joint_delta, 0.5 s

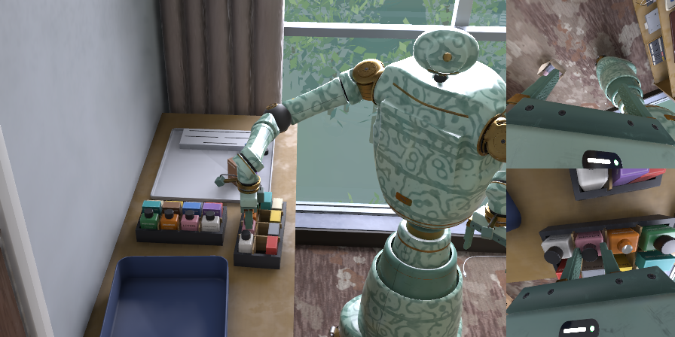R joints 67 37 -60 81 105 -118 116, 550 -260 94, 0 0 -100, -64 -77 0, 35. L joints 37 99 -28 143 128 -102 80, 284 357 217, 0 0 -100, 0 -100 0, 110. Torso joints 327. Base. Camera 1547 914 1352, -54 -62 -57, -76 65 0

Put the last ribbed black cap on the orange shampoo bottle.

R535547491562574455550500 L500500501501500499502500 B500500500
